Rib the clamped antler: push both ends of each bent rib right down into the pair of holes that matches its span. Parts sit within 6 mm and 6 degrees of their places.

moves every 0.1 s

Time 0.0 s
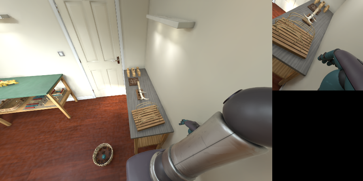C542 R587663318500600500485500599096t515488623i521606624m504606625r487607622l472604602e555535271 E491543

hold
E505510
E517533
E530558
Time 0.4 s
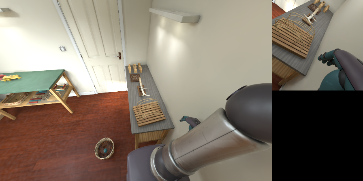C546 R590661316500600500488500599096t515488623i521606624m504606625r487607622l472604602e557534270 E493546

E536570
E530558
hold
hold
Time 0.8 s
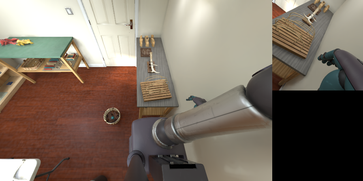C559 R600657308500600500500500600096t515488623i521606624m504606625r487607622l472604602e561530266 E500559

hold
hold
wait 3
B500502500
B499506499
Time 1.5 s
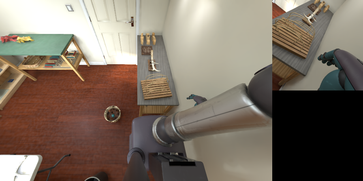C560 R600657307500600500501500600096t515488623i521606624m504606625r487607622l472604602e561529266 E500560

B498512497
B497518496
B496524495
B496530494
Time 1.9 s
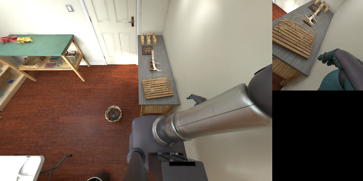C560 R600657307500600500500500600096t515488623i521606624m504606625r487607622l472604602e561529266 E500560

B495535492
B494540491
B493545490
B493550490
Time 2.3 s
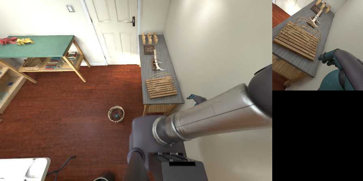C560 R600657307500600500500500600096t515488623i521606624m504606625r487607622l472604602e561529266 E500560

B493555489
B492559487
B491562486
B491565486
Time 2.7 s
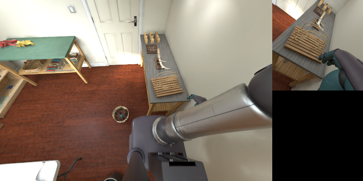C560 R600657307500600500500500600096t515488623i521606624m504606625r487607622l472604602e561529266 E500560

B491568486
B490571485
B490573484
B489574484
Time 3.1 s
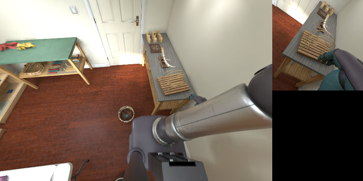C560 R600657308500600500500500600096t515488623i521606624m504606625r487607622l472604602e561529266 E500560

B489575484
B489576484
B490576484
B490575484
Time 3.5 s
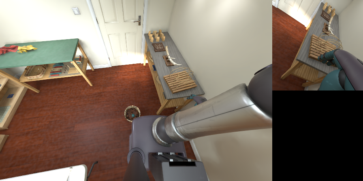C560 R600657308500600500501500600096t515488623i521606624m504606625r487607622l472604602e561529266 E500560

B490574484
B490572484
B490570485
B491568485
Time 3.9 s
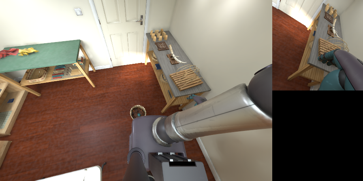C560 R600656308500600500501500600096t515488623i521606624m504606625r487607622l472604602e562529266 E500560

B491566486
B491562487
B492558488
B492554488
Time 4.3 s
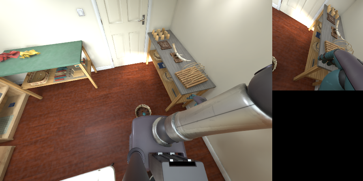C560 R600656308500600500501500600096t515488623i521606624m504606625r487607622l472604602e562529266 E500560

B493550489
B493545490
B494540492
B495535493
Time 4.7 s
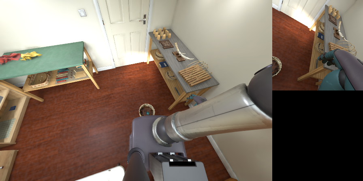C560 R600656307500600500501500600096t515488623i521606624m504606625r487607622l472604602e562529266 E500560

B496530494
B497524494
B497518496
B498511497
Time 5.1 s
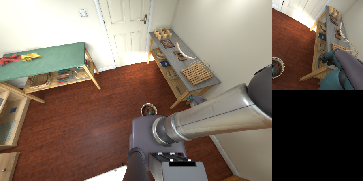C560 R600656307500600500501500600096t515488623i521606624m504606625r487607622l472604602e562529266 E500560

B499505499
B501504498
B503510495
B506519491
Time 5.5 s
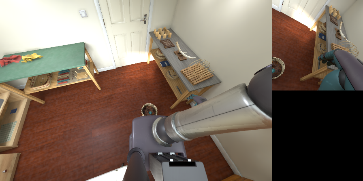C560 R600657308500600500501500600096t515488623i521606624m504606625r487607622l472604602e560529266 E500560

B509529486
B512538482
B514546477
B516552474
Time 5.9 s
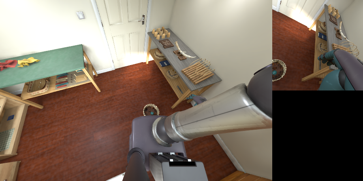C560 R600657308500600500500500600096t515488623i521606624m504606625r487607622l472604602e560529266 E500560

B518557471
B520561470
B521565468
B522567467
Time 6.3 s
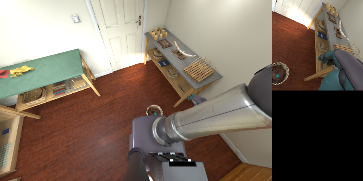C560 R600657308500600500500500600096t515488623i521606624m504606625r487607622l472604602e561529266 E500560

B522568466
B522567466
B522565467
B521562468
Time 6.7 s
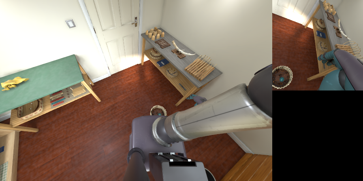C560 R600656308500600500501500600096t515488623i521606624m504606625r487607622l472604602e562529266 E500560

B519558471
R501500500 B517553474
B514546477
B512539480
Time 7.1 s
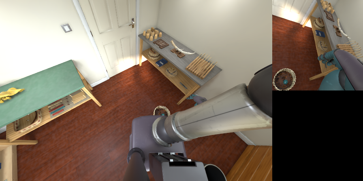C560 R600656307500600500501500600096t515488623i521606624m504606625r487607622l472604602e562529266 E500560

B509531484
B507522489
B504512494
B502505497
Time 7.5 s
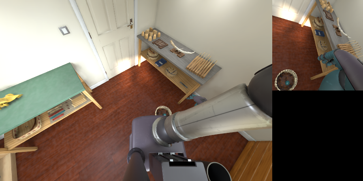C560 R601656307500600500501500600096t515488623i521606624m504606625r487607622l472604602e563529266 E500560

B504503497
B509507493
B516512488
B523517483
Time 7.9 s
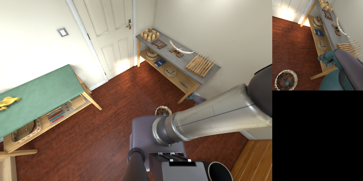C560 R600657308500600500501500600096t515488623i521606624m504606625r487607622l472604602e560529267 E500560

B528521479
B533525474
B538529470
B543532467
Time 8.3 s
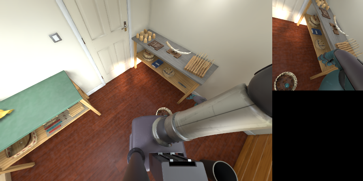C560 R600657308500600500501500600096t515488623i521606624m504606625r487607622l472604602e561529266 E500560

B547534465
B550536462
B554538459
B557540457
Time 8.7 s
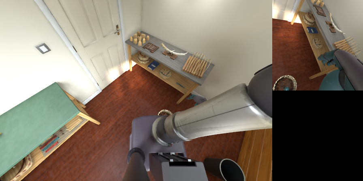C560 R600657308500600500501500600096t515488623i521606624m504606625r487607622l472604602e561529266 E500560

B559542455
B559543454
B560543454
B561543454
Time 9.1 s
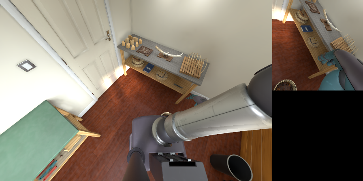C560 R600656308500600500501500600096t515488623i521606624m504606625r487607622l472604602e562529266 E500560

B561543454
B559542455
B557540457
B554539459
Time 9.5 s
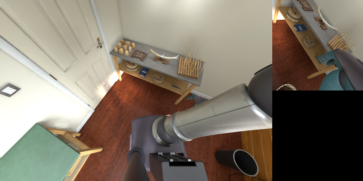C560 R600656307500600500501500600096t515488623i521606624m504606625r487607622l472604602e562529266 E500560

B552537460
B548535463
B544532466
B539529470
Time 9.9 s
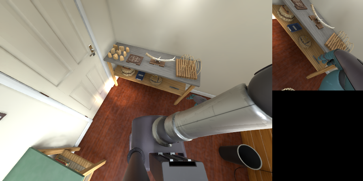C560 R600657307500600500501500600096t515488623i521606624m504606625r487607622l472604602e562529265 E500560

B535526473
B530522477
B524518481
B518513486
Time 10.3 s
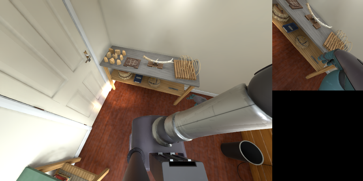C560 R600657307500600500501500600096t515488623i521606624m504606625r487607622l472604602e562529265 E500560

B512509491
B506505495
B504502497
B509501495
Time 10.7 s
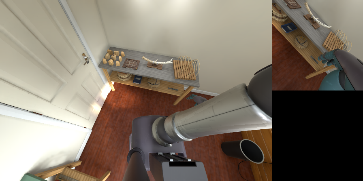C560 R600656307500600500501500600096t515488623i521606624m504606625r487607622l472604602e562529266 E500560

B519502490
B529503484
B538504479
B547504475
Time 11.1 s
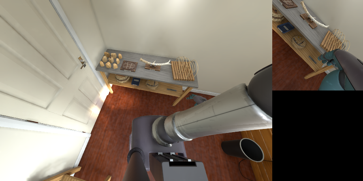C560 R600656308500600500501500600096t515488623i521606624m504606625r487607622l472604602e561529267 E500560

B554505471
B559505468
B564505465
B568505463
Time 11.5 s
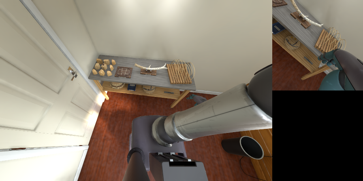C560 R600656308500600500501500600096t515488623i521606624m504606625r487607622l472604602e562529266 E500560

B570506462
B571506461
B571505461
B570505462
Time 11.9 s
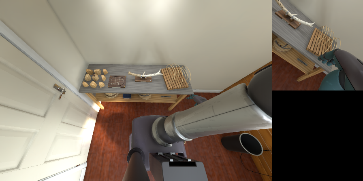C560 R600656307500600500501500600096t515488623i521606624m504606625r487607622l472604602e562529266 E500560

B566505464
B562505466
B556505469
B550505473
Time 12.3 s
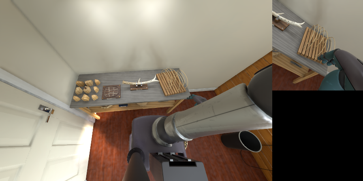C560 R600657307500600500501500600096t515488623i521606624m504606625r487607622l472604602e561529265 E500560

B542504477
B534503481
B524502486
B515502492
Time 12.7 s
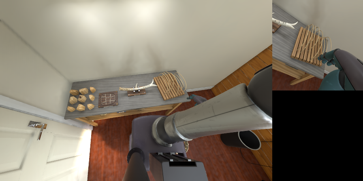C560 R600657307500600500501500600096t515488623i521606624m504606625r487607622l472604602e561529265 E500560

hold
hold
hold
hold
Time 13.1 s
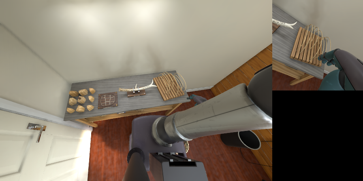C560 R600656307500600500501500600096t515488623i521606624m504606625r487607622l472604602e561529266 E500560

hold
hold
hold
hold
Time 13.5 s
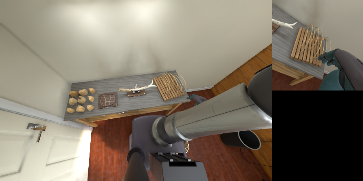C560 R600657308500600500501500600096t515488623i521606624m504606625r487607622l472604602e561529266 E500560

hold
R500504500e500505500
R500512500e500512500
R500521500e501520500
R500528500e504526500
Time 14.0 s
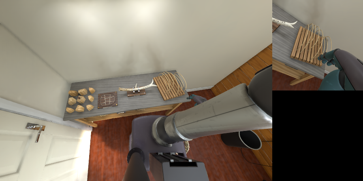C560 R600657308500600500501500600096t515488623i521606624m504606625r487607622l472604602e562530266 E500560

R499532499e506528501
R499530499e504527501
R500526499e501526500
R500525500e500525500
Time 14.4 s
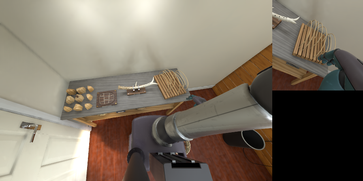C560 R600658307500600500501500600096t515488623i521606624m504606625r487607622l472604602e563530266 E500560

R500524500e499525500
R500525500e500525500
R500524500e499525500
R500524500e498525500
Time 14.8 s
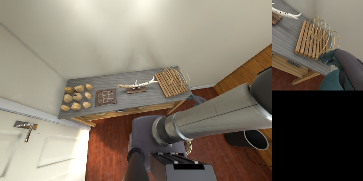C560 R600658308500600500501500600096t515488623i521606624m504606625r487607622l472604602e563530266 E500560

R500520500e493524499
R500513500e492517499
hold
hold
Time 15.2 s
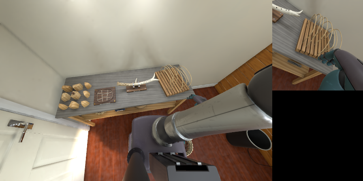C560 R600656308500600500501500600096t515488623i521606624m504606625r487607622l472604602e561529266 E500560

hold
hold
Ri499500500m500491500r500498500
R499500499i497500500m500470494r500475500l501490505
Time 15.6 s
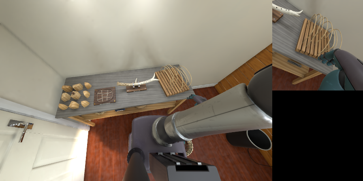C560 R600656308500600500501500600096t515488623i521606624m504604625r487606622l472604602e561529266 E500560

Ri495500500m501447474r501445484l504460505
Ri495500500m502449453r502441459l507438484
R500500500m502470457r502461446l506448457
Rr502487462l503475456
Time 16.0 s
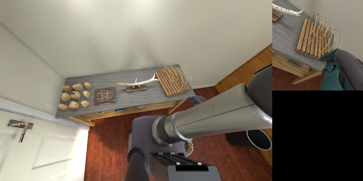C560 R600656307500600500501500600072t515488623i515605624m506545583r489542584l478542588e561529266 E500560

Rl500497472
Rm500499498r500500495l500500493
Rr500500498l501500498
Rl501500498
R499500503501501501500l501500498
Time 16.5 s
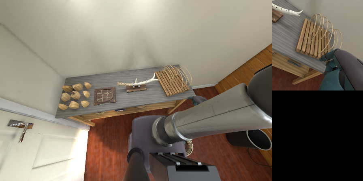C560 R600656308500600500501500600072t515488623i515605624m506543575r490540566l479538561e561529266 E500560

R499500507503502501500
R498500512504503502500l500501499
R498500516506504503500
R497500520507506504500
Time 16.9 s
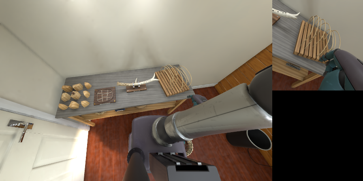C560 R600657311498600504504496600071t515488623i515605624m506543575r490540566l479539560e563530266 E500560

R497499524509508505500e513504498
R497499527510509505500e515504497
R497498529511511506500e517505497
R497498531512512507500e518506499
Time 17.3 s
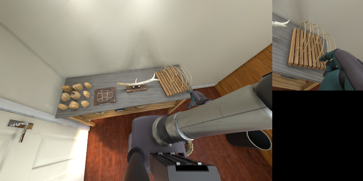C560 R598656321493598516515485598071t515488623i515605624m506543575r490540566l479539560e568531266 E500560

R497497533512514509500e519508498
R498497533512516510500e521509498
R499496532512517511500e522509497
R499497530512518512500e523510497
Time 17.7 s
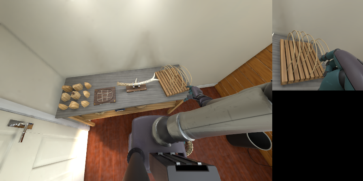C560 R597655333486594532534475590071t515488623i515605624m506543575r490540566l479539560e575534265 E500560

R499497528511519513500e524512496
R500498526510520514500e524513495
R500499523509521515500e524513494
R499500520507521516500e524514494
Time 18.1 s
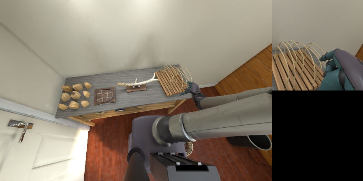C560 R597654344480586547559472576071t515488623i515605624m506543575r490540566l479539560e583539264 E500560

R498501517506521517500e523514493
R496502514505521518500e522515493
R495504511504520518500e521516492
R493505509502519519500e520516492
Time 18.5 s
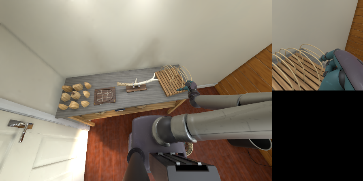C560 R596654350476578558581483557071t515488623i515605624m506543575r490540566l479539560e591544261 E500560

R492505507501517519500e519516492
R490505505500516519500e518515492
R488505503500515519500e517515492
R487505502499513518500e515514492
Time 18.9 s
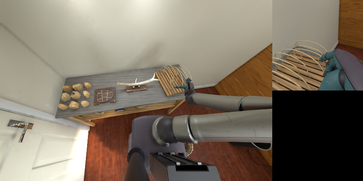C560 R592656352471571564592503539071t515488623i515605624m506543575r490540566l479539560e598549258 E500560

R486505501499512517500e514514493
R486504501499510516500e512513493
R486503500499509514500e510511494
R487502500499507513500e508510494
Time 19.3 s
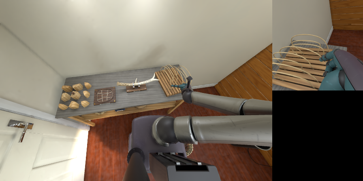C560 R588658353466565568594522526071t515488623i515605624m506543575r490540566l479539560e602554256 E500560

R488501500498505511500e507508495
R491501500499504509500e506506496
R493500500499503506500e504505497
R495500499
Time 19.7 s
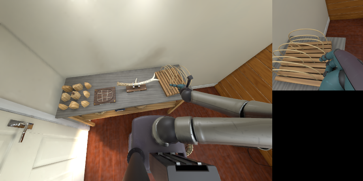C560 R584658353462562569592533520071t515488623i515605624m506543575r490540566l479539560e604557254 E500560

R497500499500501502500
hold
hold
hold
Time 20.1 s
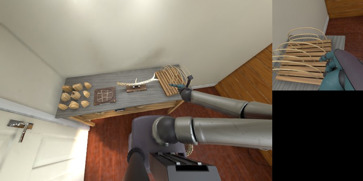C560 R583658353462561569592535520071t515488623i515605624m506543575r490540566l479539560e605557254 E500560

hold
R493492503496500499500
R487483505493501499500
R481475508489502498500e438443528
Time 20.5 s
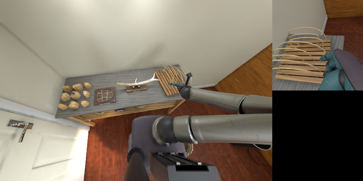C560 R581655354463565566592535517071t515488623i515605624m506543575r490540566l479539560e599551257 E500560

R478472508488503499500e423443526
R477471509488502499500e413448523
R478471509489502499500e421461514
R480472510490502499500e447478503
